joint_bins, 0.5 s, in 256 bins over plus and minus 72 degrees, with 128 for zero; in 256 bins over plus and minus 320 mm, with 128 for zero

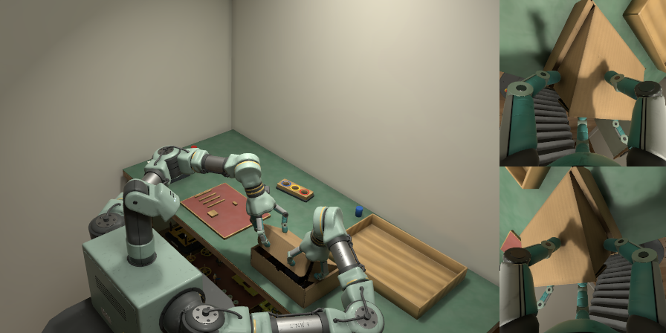R joints 82 35 -64 105 -127 110 8, 513 -94 932, 14 35 -93, -89 -37 -28, 74, tips 0 -45 146, 37 23 146, -40 23 146. L joints 94 36 -81 104 -112 92 17, 515 76 932, 14 -36 -92, 89 -37 28, 77, tips 0 45 147, 40 -24 147, -41 -24 147. Torso joints 252. Base. Camera -423 -902 2016, 56 65 -52, 77 -64 2

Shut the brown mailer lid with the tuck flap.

130 128 122 134 116 132 142 106 128 131 128 125 125 128 131 126 128 130 127 122 134 115 131 145 109 128 125 128 125 131 128 131 130 127 128 128 128 128
